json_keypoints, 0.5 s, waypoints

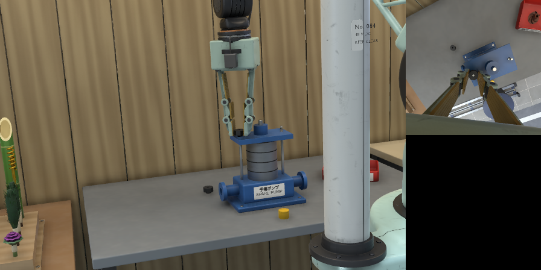R 860 63 224, 0 0 -100, -52 -85 0, 28. Camera -583 512 536, 95 -23 -21, -24 -97 -6
{"arm": {"points": [859.8, 63.8, 344.0, 872.5, 84.0, 224.0, 847.2, 42.7, 224.1]}}

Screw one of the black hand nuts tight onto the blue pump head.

{"arm": {"points": [860.1, 63.6, 344.0, 878.6, 68.0, 224.0, 841.1, 58.4, 224.1]}}
